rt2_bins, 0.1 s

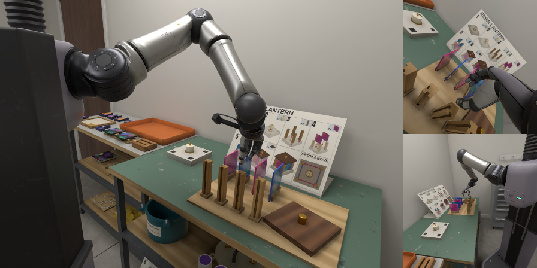R 115 -524 171, 10 10 -99, 80 -60 2, 37, tips 13 15 104, 20 65 105, 6 65 105, -9 34 56. Base. Camera -489 -350 438, 95 -6 -31, -5 -100 4

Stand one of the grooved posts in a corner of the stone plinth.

0 116 123 126 124 133 124 136 128 128 128 128 128 128 128 128 128 128 128 128 128 128 128
